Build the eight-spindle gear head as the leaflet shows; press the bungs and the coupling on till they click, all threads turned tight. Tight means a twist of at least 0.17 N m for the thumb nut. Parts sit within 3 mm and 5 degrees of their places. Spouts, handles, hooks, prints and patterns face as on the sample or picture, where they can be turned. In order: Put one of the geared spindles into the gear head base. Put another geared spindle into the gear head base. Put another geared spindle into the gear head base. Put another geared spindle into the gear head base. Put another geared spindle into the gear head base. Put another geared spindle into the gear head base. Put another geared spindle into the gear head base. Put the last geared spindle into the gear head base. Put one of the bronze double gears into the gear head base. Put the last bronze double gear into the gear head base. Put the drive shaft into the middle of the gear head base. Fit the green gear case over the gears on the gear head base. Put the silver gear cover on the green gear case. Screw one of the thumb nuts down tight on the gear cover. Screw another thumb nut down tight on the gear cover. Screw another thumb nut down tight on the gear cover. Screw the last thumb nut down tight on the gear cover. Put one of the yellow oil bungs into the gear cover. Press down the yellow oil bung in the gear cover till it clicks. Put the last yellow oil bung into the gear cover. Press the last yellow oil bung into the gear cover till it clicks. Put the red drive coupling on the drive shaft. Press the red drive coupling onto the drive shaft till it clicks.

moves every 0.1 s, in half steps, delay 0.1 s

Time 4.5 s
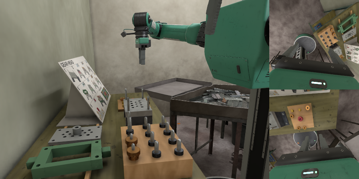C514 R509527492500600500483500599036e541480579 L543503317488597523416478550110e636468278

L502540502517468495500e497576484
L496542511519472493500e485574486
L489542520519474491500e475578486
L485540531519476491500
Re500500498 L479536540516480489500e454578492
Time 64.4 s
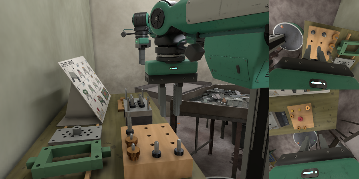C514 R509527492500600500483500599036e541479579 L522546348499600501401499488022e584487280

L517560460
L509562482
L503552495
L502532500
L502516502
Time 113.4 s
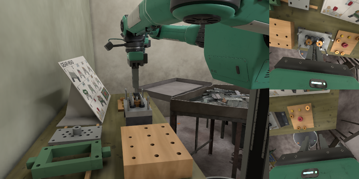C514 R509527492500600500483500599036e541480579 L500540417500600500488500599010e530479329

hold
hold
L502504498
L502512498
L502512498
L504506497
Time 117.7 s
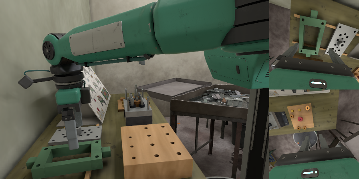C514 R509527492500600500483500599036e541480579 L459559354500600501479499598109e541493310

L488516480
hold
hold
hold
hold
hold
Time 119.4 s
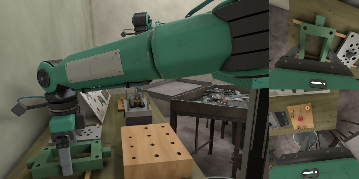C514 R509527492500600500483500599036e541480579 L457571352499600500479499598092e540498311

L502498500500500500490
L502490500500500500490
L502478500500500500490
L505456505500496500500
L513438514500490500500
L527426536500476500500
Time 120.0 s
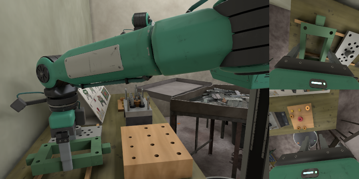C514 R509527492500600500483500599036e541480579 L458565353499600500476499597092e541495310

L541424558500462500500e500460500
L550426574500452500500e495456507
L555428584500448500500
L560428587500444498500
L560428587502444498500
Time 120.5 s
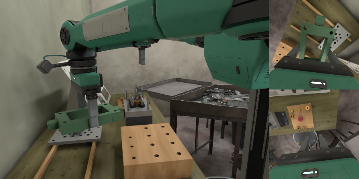C514 R509527492500600500483500599036e541480579 L471543373499600500435500576092e541483311

L560434587502444500500
L558440587500444500500
L558456587500444500500
L558476587502442500500
L558490585502444500500e477480541
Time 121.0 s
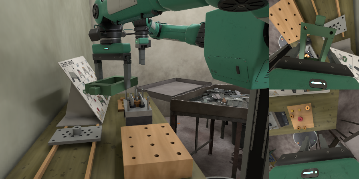C514 R509527492500600500483500599036e541480579 L487531397499600500405499531092e537475318

L555496582500446500500e475480545
L551500570500452500500e479486540
L543508557502462500500e482494536
L527522538502474500500
L516534520500484500500
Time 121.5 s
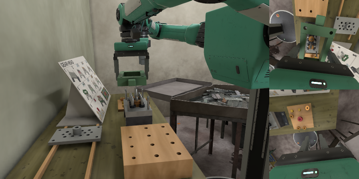C514 R509527492500600500483500599036e541480579 L498532415500600500400500493092e532471328

L510536508
L506530501
L504518499
L502508500
L502502498
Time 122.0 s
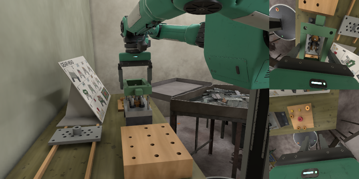C514 R509527492500600500483500599036e541480579 L500541417500600500401500489092e530475329

hold
hold
hold
hold
L504496497502498500500
L504498497
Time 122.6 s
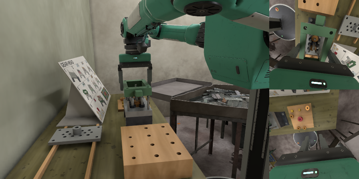C514 R509527492500600500483500599036e541480579 L500541416500600501401500488092e531475329

L504502497
L502504500
L502502500
L502502498
L504502497
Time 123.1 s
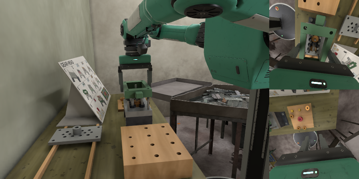C514 R509527492500600500483500599036e541480579 L500543416500600501401500488092e530476329

L504502497
hold
hold
L502496500
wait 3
L502504498
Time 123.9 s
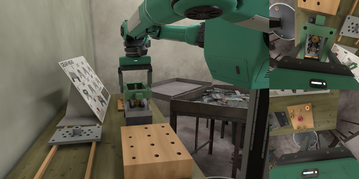C514 R509527492500600500483500599036e541480579 L500544416500600501401500488092e530477329

L502514498
L504526499
L504532499
L502534500
L502528498
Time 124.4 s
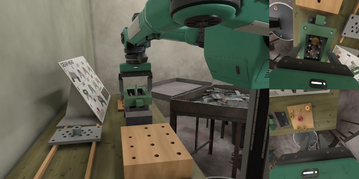C514 R509527492500600500483500599036e541480579 L500552416500600501401500488092e529481329

L504518497
L504508497
hold
L502500500500500500518
hold
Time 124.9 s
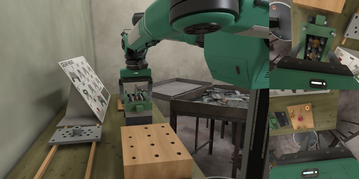C514 R509527492500600500483500599036e541480579 L500555416500600500401500488110e529483329

hold
hold
L504496497
L504488497
L502474498
L497448496500496500500e504470499
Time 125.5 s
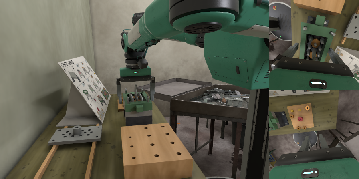C514 R509527492500600500483500599036e541480579 L500552416500600501401500488110e529482329

L490428492500488500500e508460497
L475422482500474500500e510460496
L458430471500460500460
L445454463500448500460
L438476460500442500460
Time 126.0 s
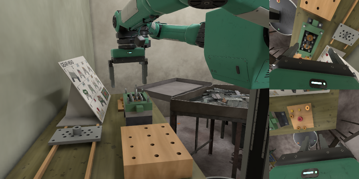C514 R509527492500600500483500599036e541480579 L490534411500600501409500459086e532472327

L436492459500440500460
L436498459500440500475
L438510458500440500500
L438524458498440502500
L436546459498442502500
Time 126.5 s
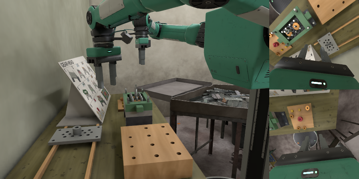C514 R509527492500600500483500599036e541480579 L470538398500600501451500413045e532474328

L436564459500442500500
L438576458500440500500
L438574460500442502500e484536523
L445566465498448502500e486534525
L456554471498458502500
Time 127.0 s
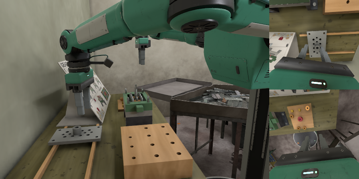C514 R509527492500600500483500599036e541480579 L454555389500600500498500400045e528484333

L475534482500474502500
L488516490500488502500
hold
L502500500500498500500
L502498500500500500500
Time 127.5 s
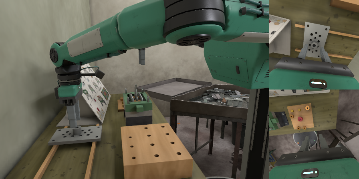C514 R509527492500600500483500599036e541480579 L450561386500600500512500401045e526487335

hold
hold
hold
L506502499
L508508499
L506518499
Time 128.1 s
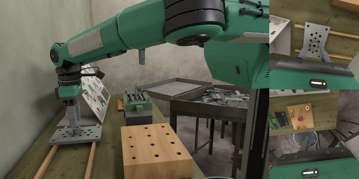C514 R509527492500600500483500599036e541480579 L451562386500600500511500401045e526488334

L504526497
L502528498
L502524500
L504518499
L504508497500500502460
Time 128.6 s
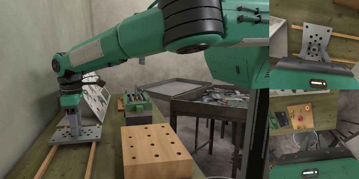C514 R509527492500600500483500599036e541480579 L451569386500600500511500401045e526491335

L502500498500500502460
L502498500500500500460
L502498500500500500473
L502496500
L502490500
L502478500
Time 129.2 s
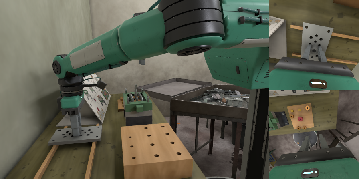C514 R509527492500600500483500599036e541480579 L451569386500600500511500401027e526491335

L502454500
L504434499500502500500
L511420502500506500500
L519420507500514500500
L534424518500530502500
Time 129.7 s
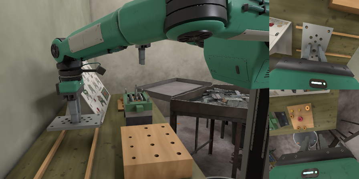C514 R509527492500600500483500599036e541480579 L453552388500600500502500400027e528483333

L550428528500544500500
L561424534500552500500
L566424539500556500500
L567432537500558500500e511464492
L566440539500558500500e509472494
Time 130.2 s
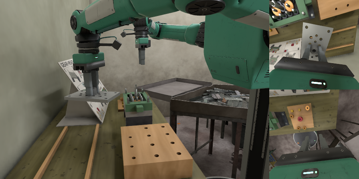C514 R509527492500600500483500599036e541480579 L470534398499600500453500412027e532473328

L565458537500558500500e506482497
L566478539502560500500e504492497
L567490537502560498500e502496500
L567492537500558498500
L565492537500556500500
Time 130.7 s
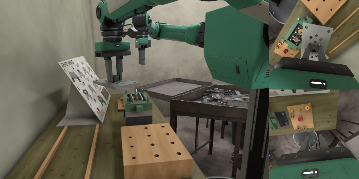C514 R509527492500600500483500599036e541480579 L486530407500600500416500446027e533470327

L563494538500554500500
L556496531500548500500
L545496525500540500500
L531500517502528500500
L520504509502516500500
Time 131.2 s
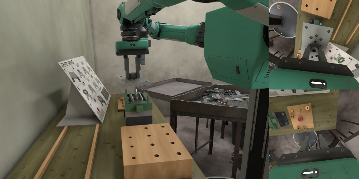C514 R509527492500600500483500599036e541480579 L499531416500600501401500487027e532471328

L511504502500506500500
L506504501
L504500499500500500500
hold
hold
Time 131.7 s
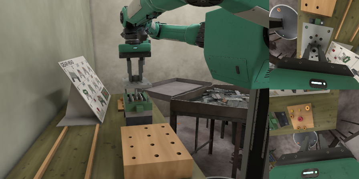C514 R509527492500600500483500599036e541480579 L500533416500600500401500488027e532472329

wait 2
L502496500
L502500500500502500500
L504504499
L504504499
L504504499
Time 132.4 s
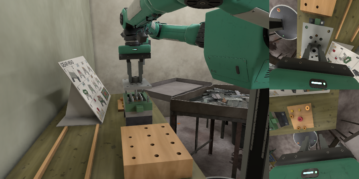C514 R509527492500600500483500599036e541480579 L500535416500600500401500489027e531473329

L504504499
L502502500
L502502500
L504504497
L504504497
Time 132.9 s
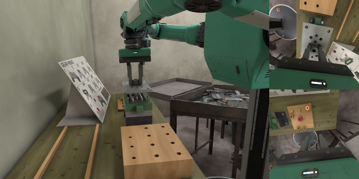C514 R509527492500600500483500599036e541480579 L500538416500600500401500489027e531474329

L502504498
L502504500
L504504499
L504504497
L504504497
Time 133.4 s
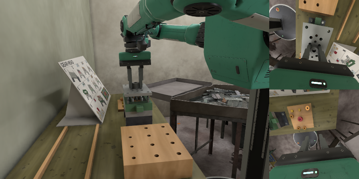C514 R509527492500600500483500599036e541480579 L500540416500600500401500489027e530476329

L502504498e498500502
L502504500e498500502
L502502500e498504502
L504502497e498506502
L502502498e500504498
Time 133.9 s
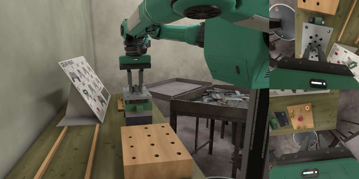C514 R509527492500600500483500599036e541480579 L500543416500600500401500489027e530477329

L504504497e498504502
L504504499e497506505
L504504499e498504502
L502504498
L502502498
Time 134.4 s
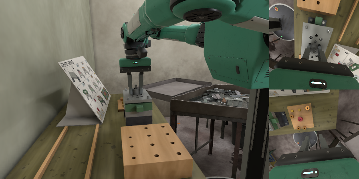C514 R509527492500600500483500599036e541480579 L500546416500600500401500489027e530478329

hold
hold
L504500499500500500512
hold
hold
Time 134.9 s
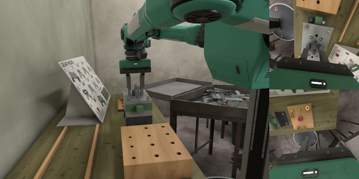C514 R509527492500600500483500599036e541480579 L500546416500600500401500489039e530478329

hold
L502498498
L502488498
L502472498
L504446497
L506426497
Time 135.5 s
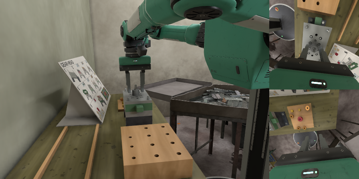C514 R509527492500600500483500599036e541480579 L500538416500600500401500489039e531475329

L508424486
R504500497 L513438467
R504506487500492500500 L522464439
R505518473500480500500 L530484416
R510542443502456500500 L534496403e557500421
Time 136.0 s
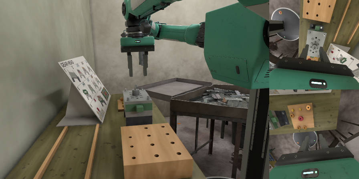C514 R510529489500600500476500597036e539480577 L504527404500600501401500489039e539470317

R516564418502434502500 L535498398
R519578403500422502500 L537498398
R519582403500422500500e416522415 L537500398
R515582424500438500500e435524428 L537498398
R512580451498460500500 L537498400
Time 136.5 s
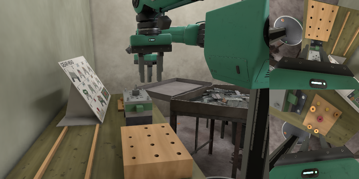C514 R513551466500600501422500563036e518485558 L513527376500600501401500489039e560473295

R506572479498480500500 L538498402
R503560493 L538498402e592516445
R502540500 L538498402e593514453
R500520502 L536498402
L531498413
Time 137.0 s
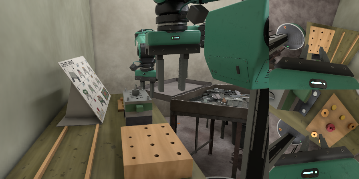C514 R514565463500600500417500555036e515492554 L523527348500600501401500489039e586478280

L526498428
L516498454
L509498480
L503498495
hold
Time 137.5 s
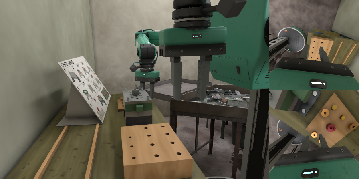C514 R514565463500600500417500555036e515492554 L526527337500600501401500489039e597482276

hold
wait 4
L501498504
hold
hold
hold
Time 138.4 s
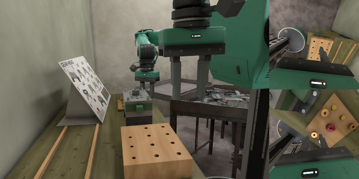C514 R514565463500600500417500555036e515492554 L526527337500600500401500489039e596481277

R502506502500510500500
R502514502500522500500
R500526500500532500500
R500534500500534500500
R502526502500522500500
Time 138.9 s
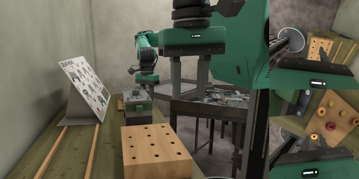C514 R514571463500600500432500573036e515496554 L526527337500600500401500489039e596481277

R502514502500510502464
hold
hold
hold
hold
R500490502
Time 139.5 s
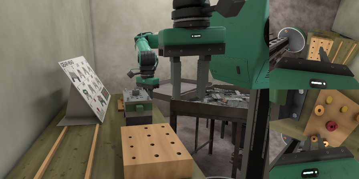C514 R514572463500600500434499575023e515497553 L526527337500600500401500489039e596481277

R502476502
R502450502
R502428500500498500500
R500418490500494500500e497452492
R498416478500488500500 Le498496500
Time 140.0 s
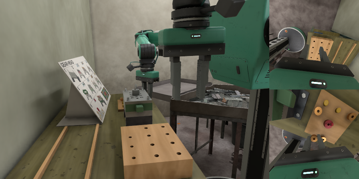C514 R514560463499600500433500574023e515489554 L526527337500600500401500489039e596482277

R491414451500474500500
R485418426500462500500
R482442412500454500500 L502502502
R482460410500452500500
R485484426500460500500
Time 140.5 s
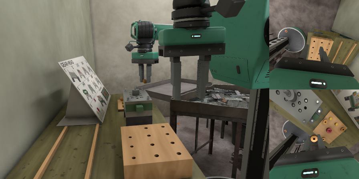C514 R509540442500600500411500545023e505479535 L526527337500600500401500489039e596481277

R489502447500470500500
R495512472498482500500
R498514490
hold
R502502502500500502500
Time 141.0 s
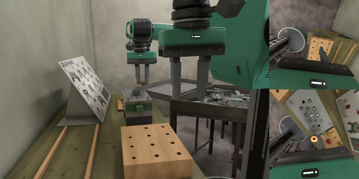C514 R507542434500600500405500531023e502481527 L526527337500600500401500489039e596481277

hold
R502498502500500500500
hold
hold
hold
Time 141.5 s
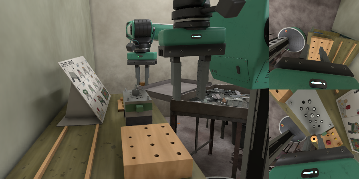C514 R507542434500600500405500531023e502481527 L526527337500600500401500489039e596481277

hold
hold
R501500506
hold
R503498504
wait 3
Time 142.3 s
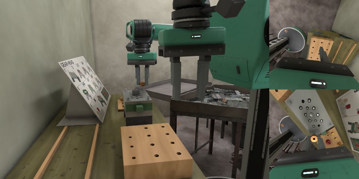C514 R507542434500600500405500531023e502481527 L526527337500600500401500489039e596481277

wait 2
R500504502
R498510500
R500512500
R502512502
R502510502
